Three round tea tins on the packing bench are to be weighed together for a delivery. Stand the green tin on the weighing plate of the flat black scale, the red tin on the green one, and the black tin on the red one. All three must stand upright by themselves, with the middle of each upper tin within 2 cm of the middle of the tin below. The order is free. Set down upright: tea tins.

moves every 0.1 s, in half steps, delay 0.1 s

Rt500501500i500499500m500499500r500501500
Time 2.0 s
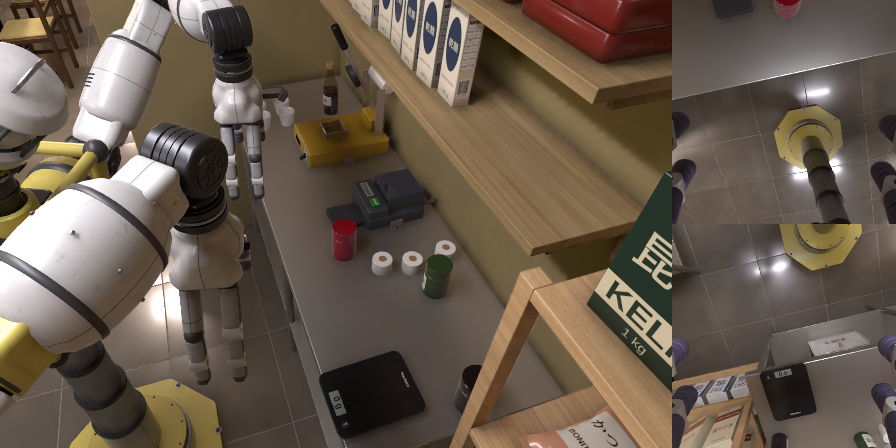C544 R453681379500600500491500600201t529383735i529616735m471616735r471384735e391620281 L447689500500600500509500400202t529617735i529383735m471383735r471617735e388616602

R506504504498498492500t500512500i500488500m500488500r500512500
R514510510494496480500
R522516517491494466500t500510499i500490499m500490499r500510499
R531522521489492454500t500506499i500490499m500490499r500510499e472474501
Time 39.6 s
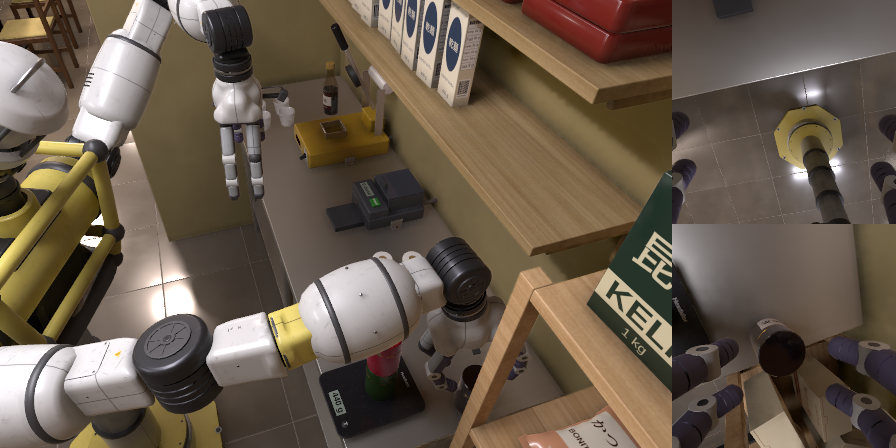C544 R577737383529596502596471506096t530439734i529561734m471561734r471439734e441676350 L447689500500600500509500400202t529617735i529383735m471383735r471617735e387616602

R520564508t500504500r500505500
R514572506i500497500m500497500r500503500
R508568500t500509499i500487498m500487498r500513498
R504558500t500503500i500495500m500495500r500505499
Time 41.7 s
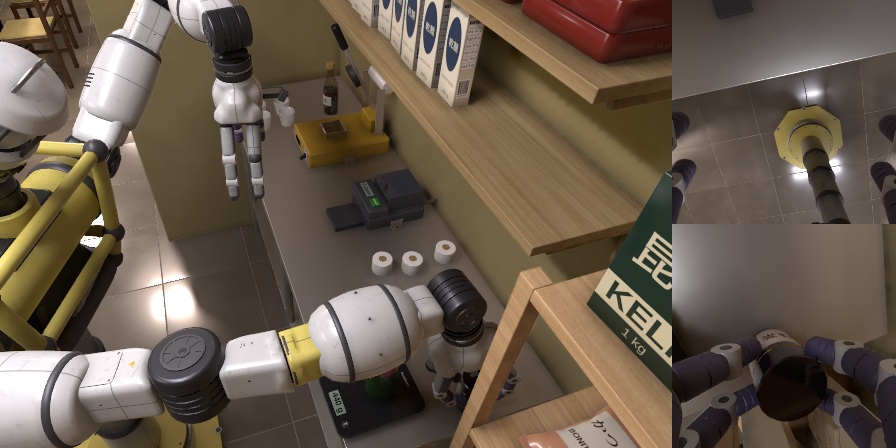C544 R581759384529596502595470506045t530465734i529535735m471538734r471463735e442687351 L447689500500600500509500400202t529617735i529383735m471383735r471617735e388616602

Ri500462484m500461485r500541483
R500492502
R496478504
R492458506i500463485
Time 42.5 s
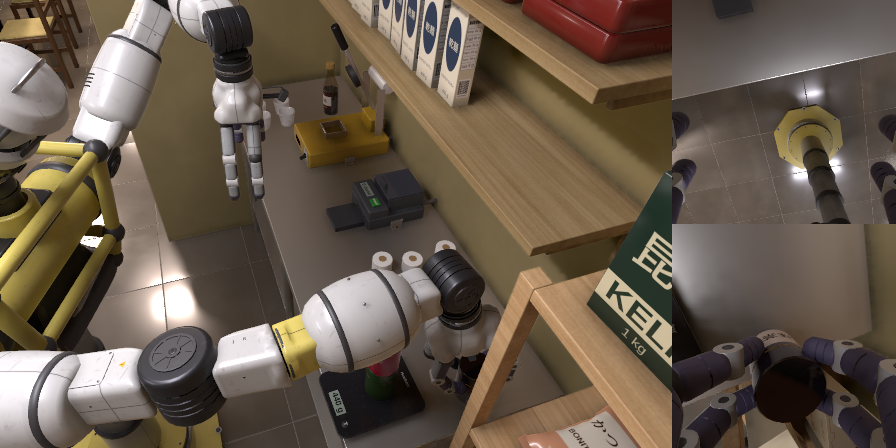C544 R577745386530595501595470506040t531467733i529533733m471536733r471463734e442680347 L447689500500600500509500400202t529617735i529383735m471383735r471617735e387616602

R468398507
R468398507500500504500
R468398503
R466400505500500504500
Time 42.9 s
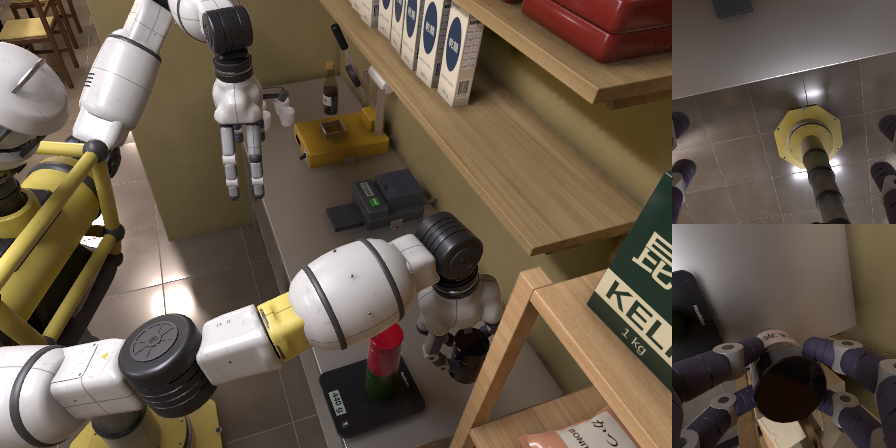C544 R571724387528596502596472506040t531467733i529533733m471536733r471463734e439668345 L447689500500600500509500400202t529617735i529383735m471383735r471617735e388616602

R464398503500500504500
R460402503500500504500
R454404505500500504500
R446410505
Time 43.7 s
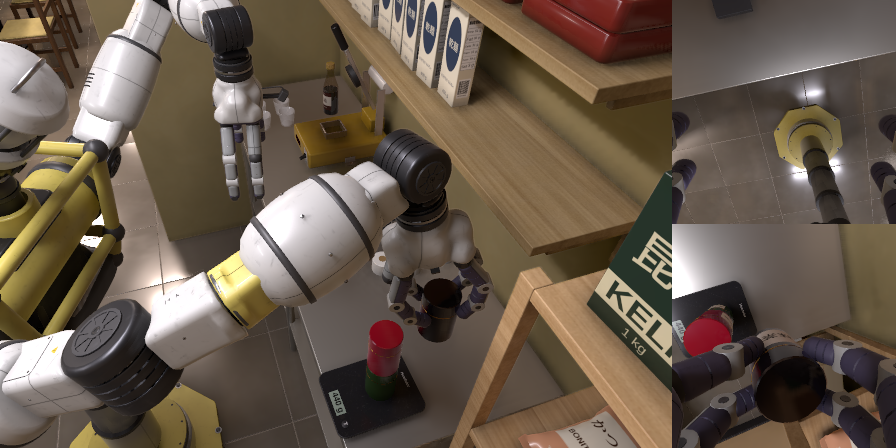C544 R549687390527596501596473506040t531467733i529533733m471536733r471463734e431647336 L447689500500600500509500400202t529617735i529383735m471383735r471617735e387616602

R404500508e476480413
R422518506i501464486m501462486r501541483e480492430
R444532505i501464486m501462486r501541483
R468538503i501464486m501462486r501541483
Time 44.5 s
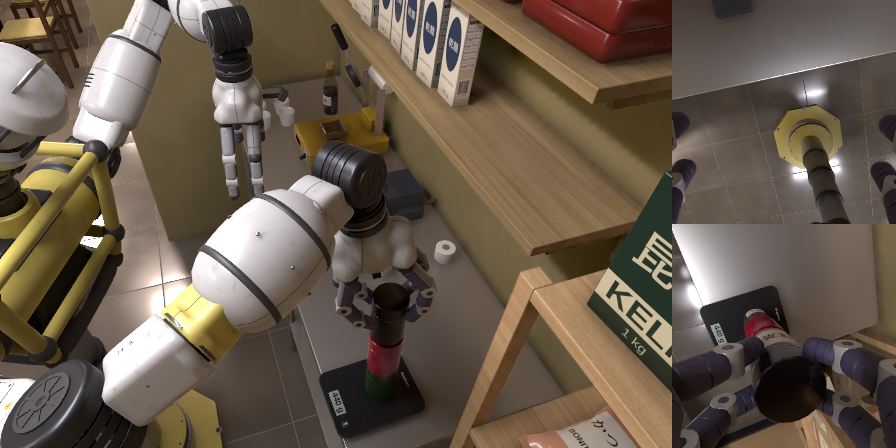C544 R528694392525597501597475506040t531467733i529533733m471536733r471463734e425644312 L447689500500600500509500400202t529617735i529383735m471383735r471617735e387616602

Ri502464486m502462486r501542482
Ri502464486m502462486r502542482
R498500502i502464486m502462486r502541482
R500504502i502464486m502462486r502542482
R500508502i502464486m502462486r502542482
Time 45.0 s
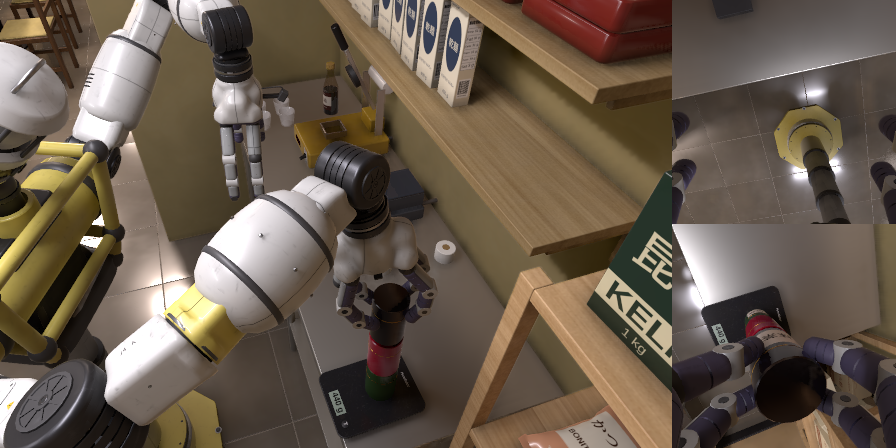C544 R528694392524597501597476506040t531467733i529533733m471536733r471463734e426645312 L447689500500600500509500400202t529617735i529383735m471383735r471617735e387616602

R500510502i502464486m502462486r502542482
R500510500i502464486m502462486r502542482
R500510500i502464486m502462486r502542482
R500510500i502464486m502462486r502542482
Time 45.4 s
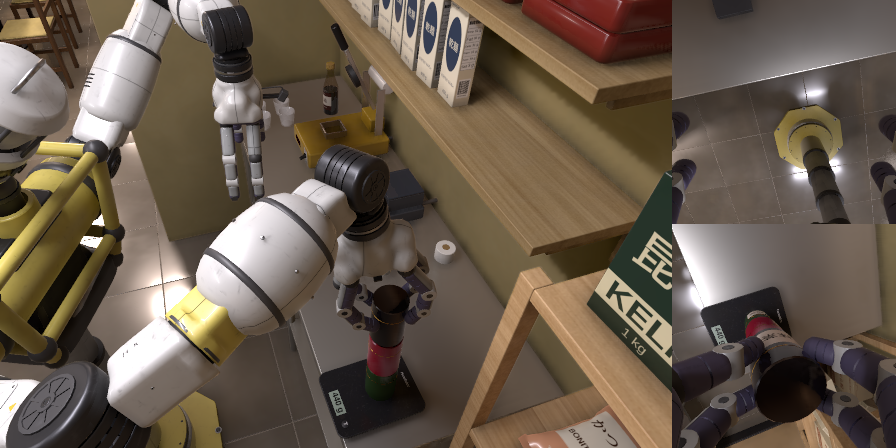C544 R528696392524597501597476506040t531467733i529533733m471536733r471463734e426646312 L447689500500600500509500400202t529617735i529383735m471383735r471617735e387616602

R500498500i502464486m502462486r502541482
Ri502464486m502462486r502541482
Ri502464486m502462486r502542482
Ri502464486m502462486r502542482
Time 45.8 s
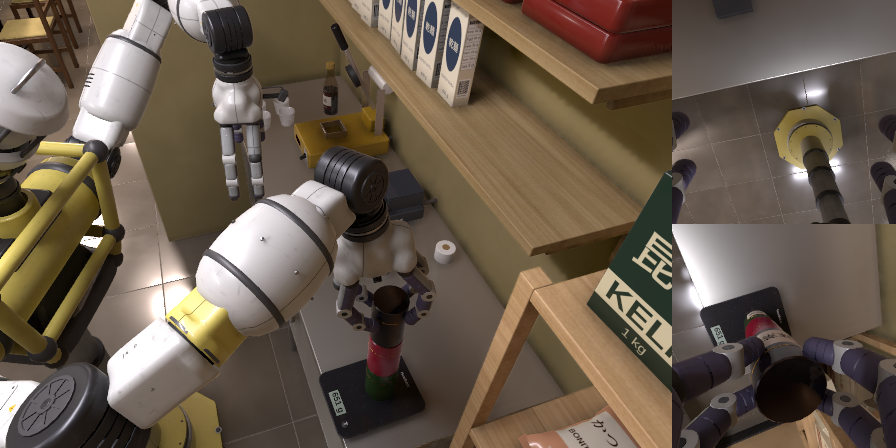C544 R528697392524597501597476506040t531467733i529534733m471536733r471464734e426646312 L447689500500600500509500400202t529617735i529383735m471383735r471617735e387616602

Ri502464486m502462486r502542482
Ri502464486m502462486r502542482
R500500500t498522492i502467488m502466488r502538484
Rt499510497i501485496m501484496r501518495
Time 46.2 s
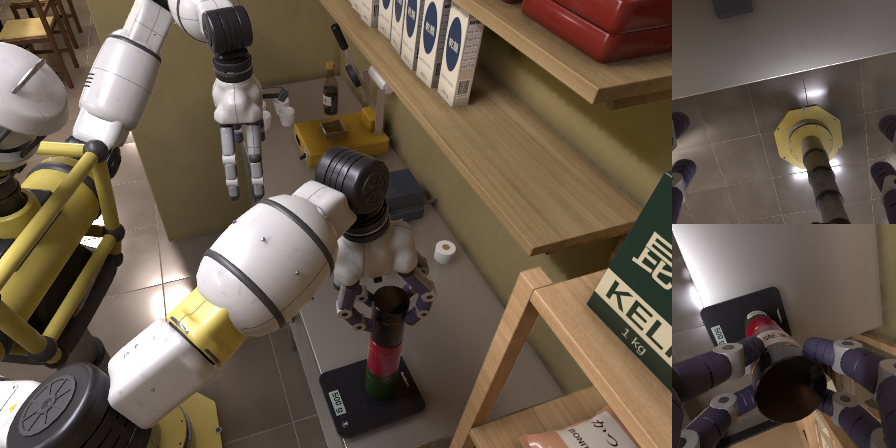C544 R528697392524597501597476506040t531467733i529534733m471536733r471464734e426646312 L447689500500600500509500400202t529617735i529383735m471383735r471617735e387616602

Rt500499500i500500501m500500501r500499500
Rt500498500i500502500m500502500r500498500
Rt500496500i500504500m500504500r500496500
Rt499486500i500514500m500513500r500489500
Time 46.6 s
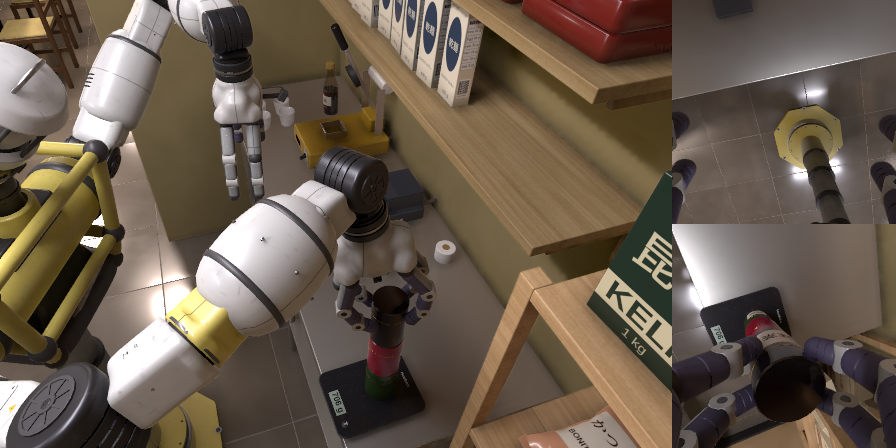C544 R528697392524597501597476506044t531465734i529535734m471538734r471461735e426646312 L447689500500600500509500400202t529617735i529383735m471383735r471617735e387616602

Rt499470500i500530500m500528500r500474500
Rt499471500i500530500m500527500r500473499
Rt499484500i500518500m500516500r500483499
Rr500494500
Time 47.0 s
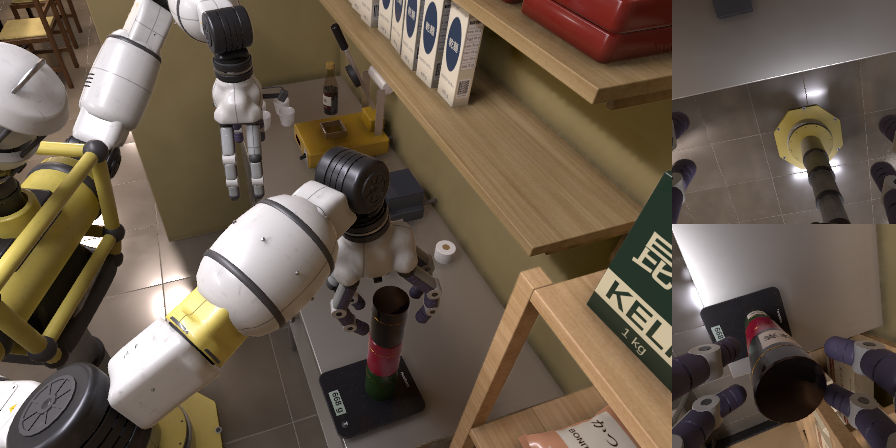C544 R528697392524597501597476506089t530442734i529557735m471558734r471443735e426646312 L447689500500600500509500400202t529617735i529383735m471383735r471617735e387616602

hold
hold
R500498500
hold
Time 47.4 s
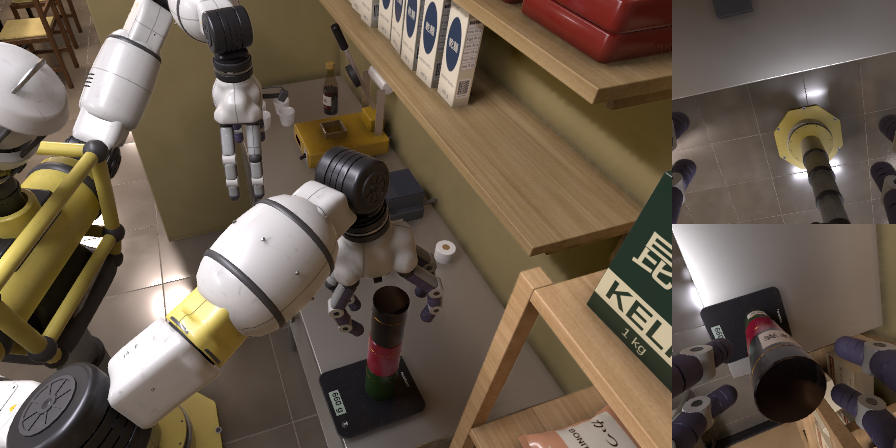C544 R528697392524597501597476506110t529432734i529568734m471568734r471432734e426646312 L447689500500600500509500400202t529617735i529383735m471383735r471617735e387616602

R500498500
R500486500
R498466498
R494444496
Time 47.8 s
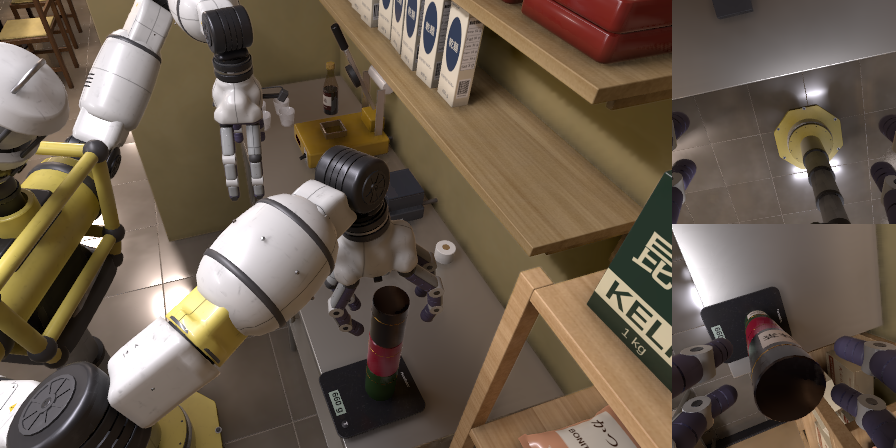C544 R528696392524597501597476506110t529432734i529568734m471568734r471432734e426646312 L447689500500600500509500400202t529617735i529383735m471383735r471617735e387616602

R490432494
R478430485
R465430473
R451438457
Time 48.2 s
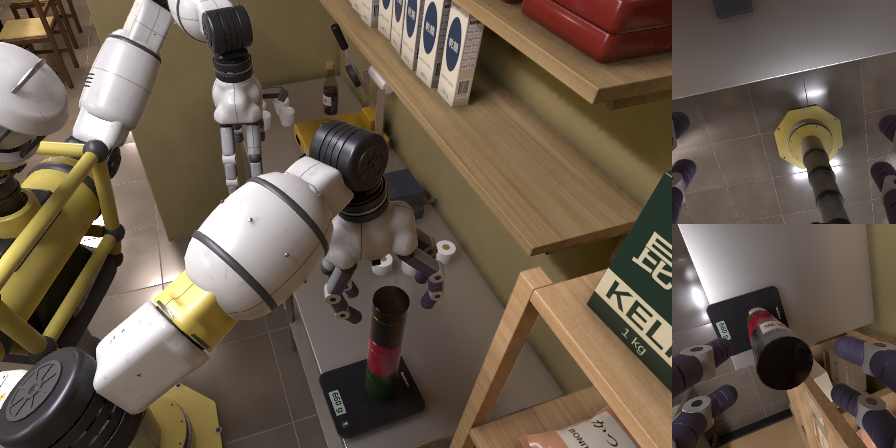C544 R526683391524597502597476506110t529432734i529568734m471568734r471432734e424640314 L447689500500600500509500400202t529617735i529383735m471383735r471617735e387616601

R441450451
R441466451
R445476455
R453484463e473488457
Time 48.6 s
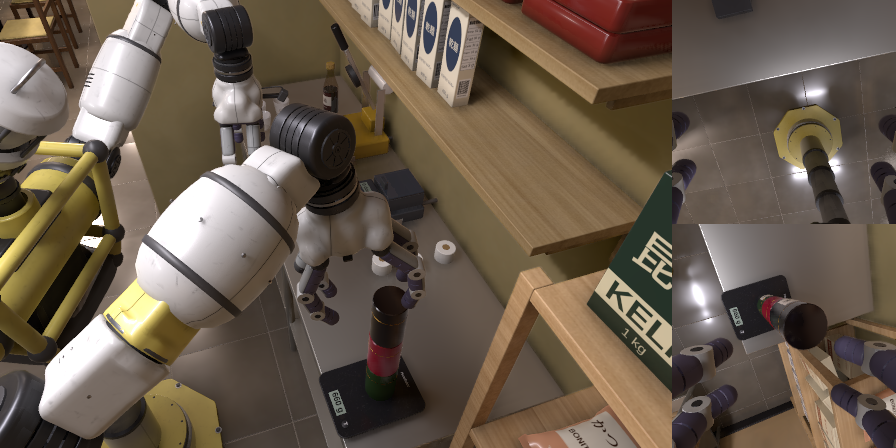C544 R516673382525597501597475506110t529432734i529568734m471568734r471432734e416635302 L447689500500600500509500400202t529617735i529383735m471383735r471617735e387616602

R461490469
R476496481
R490500492
hold
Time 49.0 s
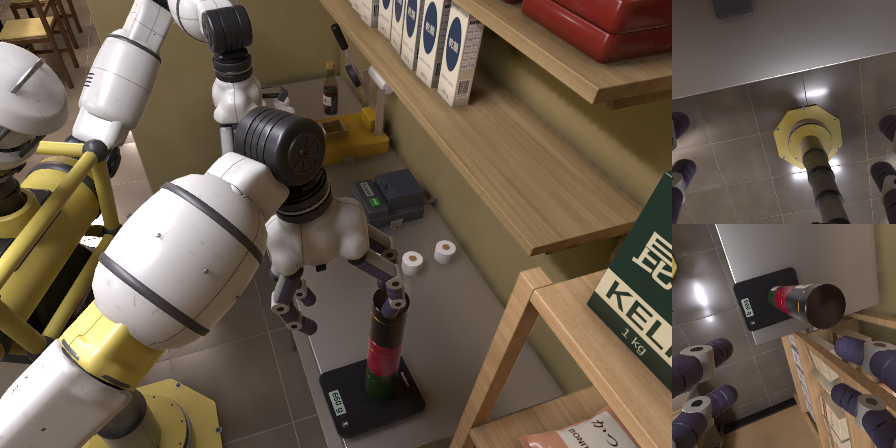C544 R506669375525597502596474506110t529432734i529568734m471568734r471432734e411634293 L447689500500600500509500400202t529617735i529383735m471383735r471617735e387616602

hold
hold
hold
hold
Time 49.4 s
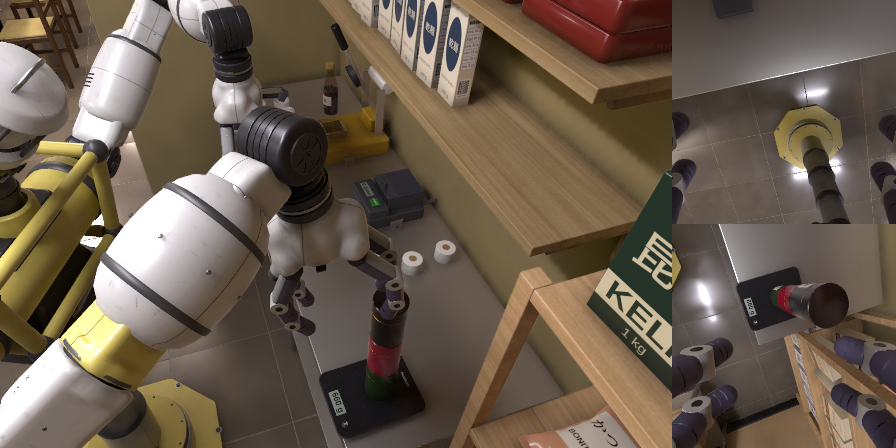C544 R506669375524597502597476506110t529432734i529568734m471568734r471432734e412634294 L447689500500600500509500400202t529617735i529383735m471383735r471617735e387616602

hold
hold
hold
hold
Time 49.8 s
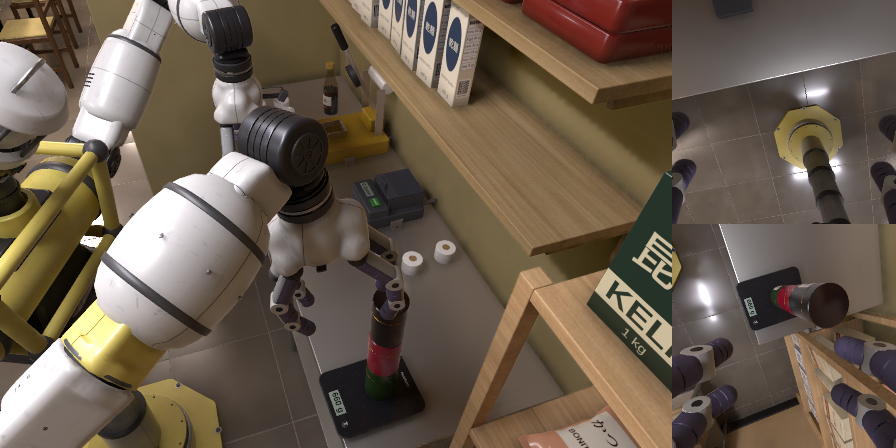C544 R506669374524597501597476506110t529432734i529568734m471568734r471432734e412634294 L447689500500600500509500400202t529617735i529383735m471383735r471617735e387616602

hold
hold
hold
hold
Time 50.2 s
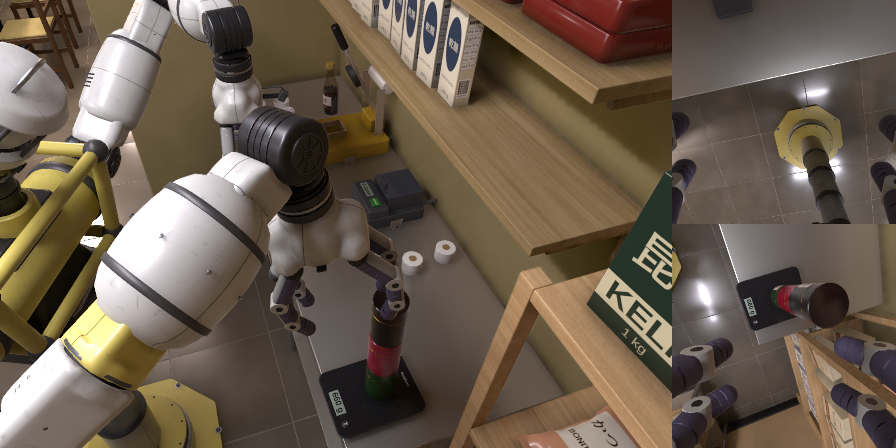C544 R506669374524597501597476506110t529432734i529568734m471568734r471432734e412634294 L447689500500600500509500400202t529617735i529383735m471383735r471617735e387616602

done
